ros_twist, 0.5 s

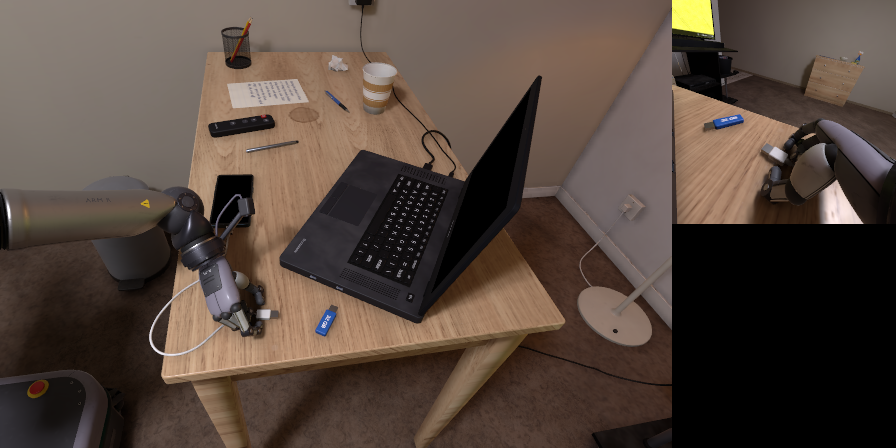R 677 -51 0, 60 -9 -80, -8 -100 5, 18, tips 14 18 90, 14 60 91, 6 37 62, -8 34 55. Camera 698 -376 522, 17 69 -71, 98 -17 7

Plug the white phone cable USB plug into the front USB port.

twist: {linear: {x: 0.000, y: 0.000, z: 0.000}, angular: {x: 0.00, y: 0.00, z: 0.00}}
gripper: {position: 0.010}
thumb: {thumb_x: 0.001, thumb_y: 0.010, thumb_z: -0.001}
index: {index_x: 0.002, index_y: -0.010, index_z: 0.000}
middle: {middle_x: 0.000, middle_y: 0.000, middle_z: 0.000}
ring: {ring_x: -0.002, ring_y: 0.000, ring_z: 0.000}
